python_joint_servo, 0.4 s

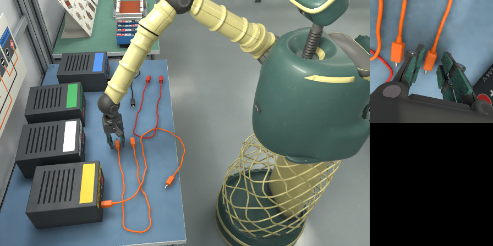R joints 127 0 19 90 -23 -41 116, 811 -59 894, 0 0 -100, 100 6 0, 35. Torso joints 630. Camera 712 899 1978, -15 -68 -72, -98 19 2
arm.servo_j([2.221, 0.005, 0.326, 1.569, -0.405, -0.721, 2.020])
arm.gripper.move(0.035)
torso.move(0.630)

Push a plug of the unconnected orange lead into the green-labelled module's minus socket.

arm.servo_j([2.185, 0.004, 0.327, 1.565, -0.433, -0.689, 2.043])
arm.gripper.move(0.036)
